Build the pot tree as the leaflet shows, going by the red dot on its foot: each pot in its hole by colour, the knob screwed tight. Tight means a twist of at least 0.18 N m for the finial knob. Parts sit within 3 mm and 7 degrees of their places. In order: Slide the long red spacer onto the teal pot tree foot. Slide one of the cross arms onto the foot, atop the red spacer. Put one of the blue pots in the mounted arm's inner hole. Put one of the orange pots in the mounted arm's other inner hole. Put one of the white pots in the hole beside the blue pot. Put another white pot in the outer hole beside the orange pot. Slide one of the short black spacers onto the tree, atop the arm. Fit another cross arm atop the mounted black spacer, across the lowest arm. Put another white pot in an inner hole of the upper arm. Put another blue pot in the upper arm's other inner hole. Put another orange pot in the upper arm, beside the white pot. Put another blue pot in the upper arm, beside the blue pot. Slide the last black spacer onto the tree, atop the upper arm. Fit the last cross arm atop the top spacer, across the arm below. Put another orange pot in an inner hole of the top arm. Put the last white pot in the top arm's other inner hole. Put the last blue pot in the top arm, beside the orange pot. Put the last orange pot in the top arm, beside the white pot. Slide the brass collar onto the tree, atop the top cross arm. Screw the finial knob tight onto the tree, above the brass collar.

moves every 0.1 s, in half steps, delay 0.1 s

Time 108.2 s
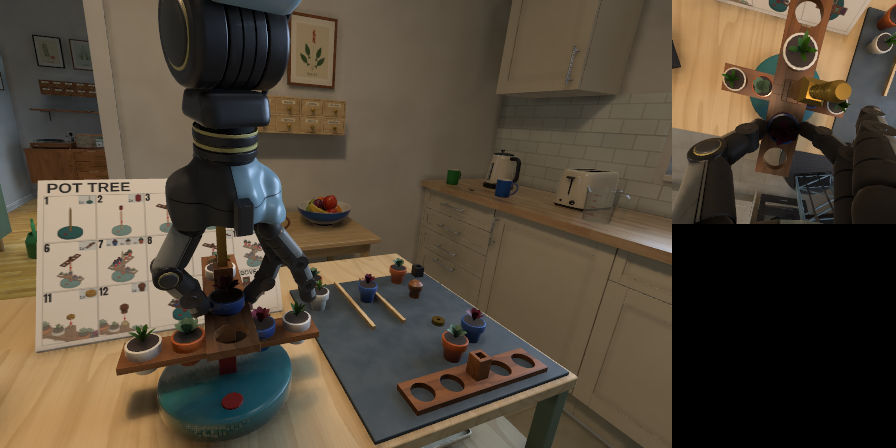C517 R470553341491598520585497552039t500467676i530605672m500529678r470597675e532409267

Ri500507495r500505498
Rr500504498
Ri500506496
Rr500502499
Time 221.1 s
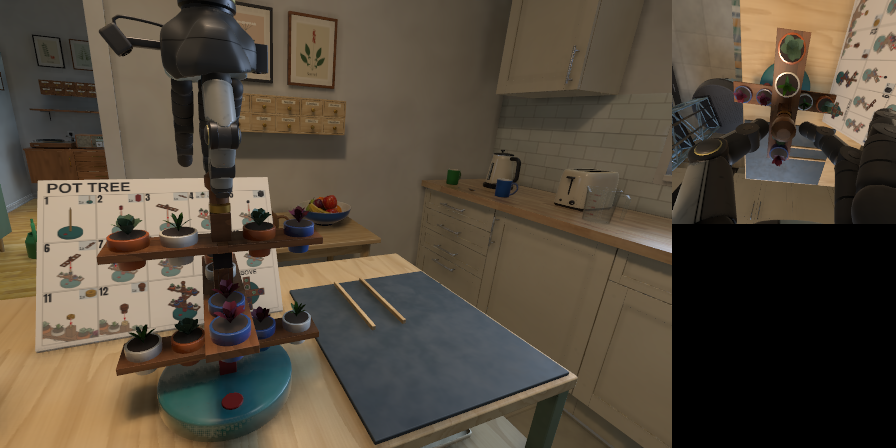C517 R464518352501600498436502576040t500467676i530619662m500531678r470624657e550403299

R499502501499410501500i500505496
R497502503499410501500i500505496
R497504503499410501500i500503497
R497504503499412501500
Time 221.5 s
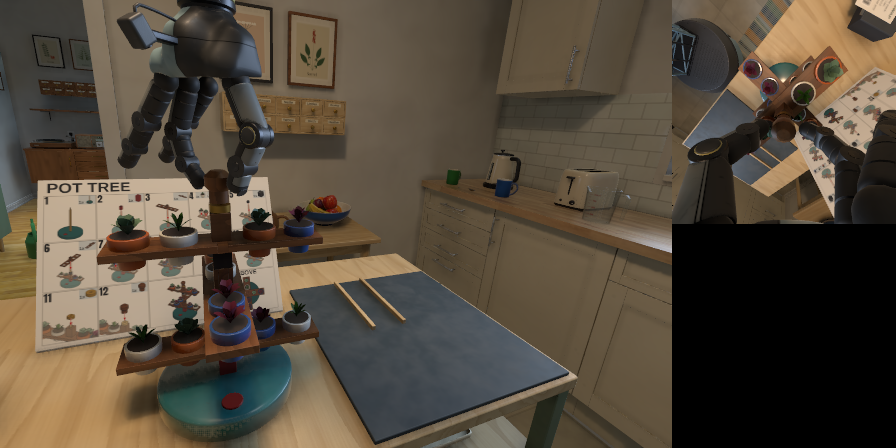C517 R464518352501600498404501528040t500467676i530623659m500531678r470624657e553403304

R500504503500412500500
R500502503500410500500
R497502503499408501500
R497504503497408500500
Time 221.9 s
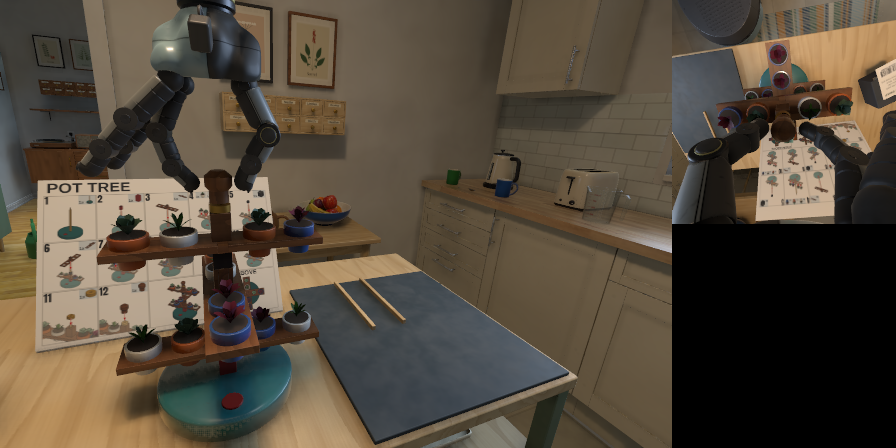C517 R464518352501600499407501463040t500467676i530624657m500531678r470624657e556404309

R499504501499408501500
R499504501499406501500
R499502501499406501500
R499504504499406501500
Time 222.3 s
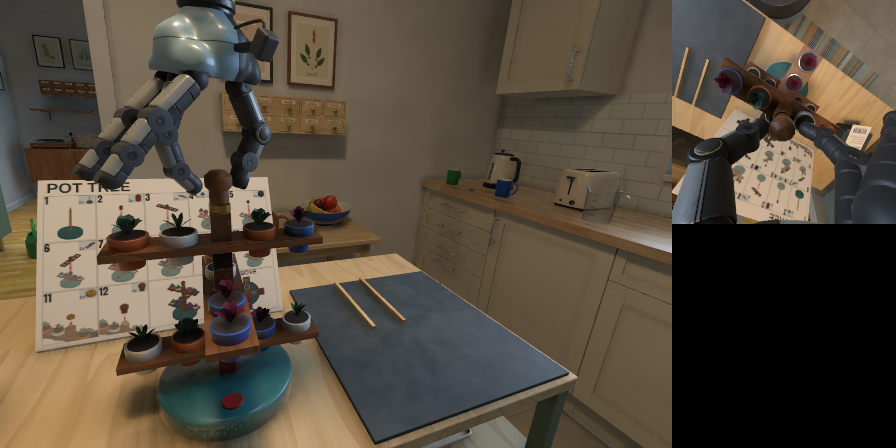C517 R465518352501600498451499413040t500467676i530624657m500531678r470624657e559405315

R497504503499406501500
R499502501500406500500e527488502
R499502501500406500500
R499504501499416501500
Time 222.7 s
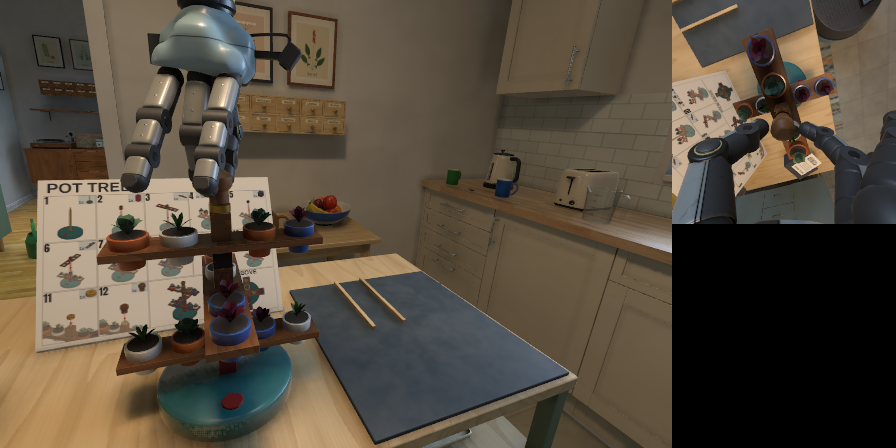C517 R465518352501600499519498402040t500467676i530624657m500531678r470624657e562406320

R499504504499450501500
R499502504500482500500
hold
hold
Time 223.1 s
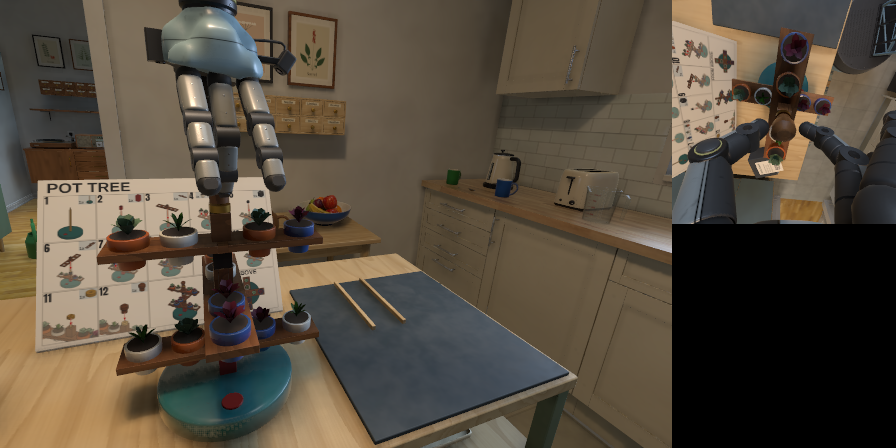C517 R465518352501600499549498413040t500467676i530624657m500531678r470624657e563407322

Rt500502500m500498500
R499504504500504500500t500505500m500495500
hold
R499504501499504499500t500505500m500495500
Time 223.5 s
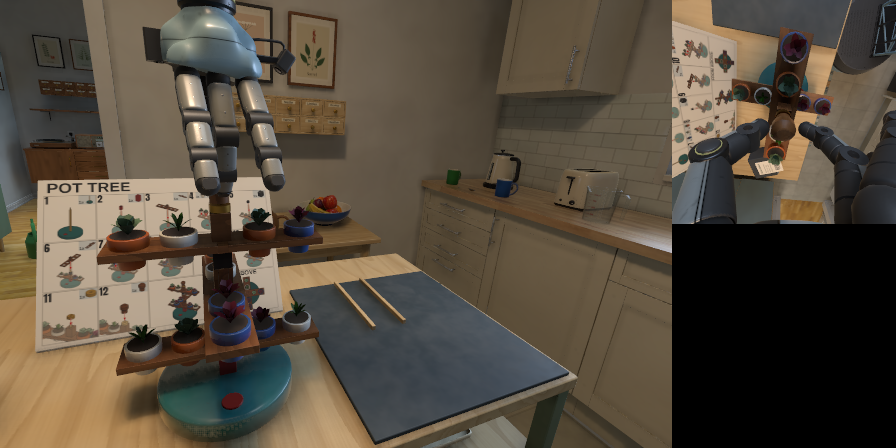C517 R465518352501600499547498412035t500470676i530624657m500528678r470624657e563407322

R499502501499504499500t500500501m500495500
R499502501500510500500t500499500m500495500
R499502501500540500500t500503499m500497499
R497502503500574500500t500508498i500495504m500491497r500496503
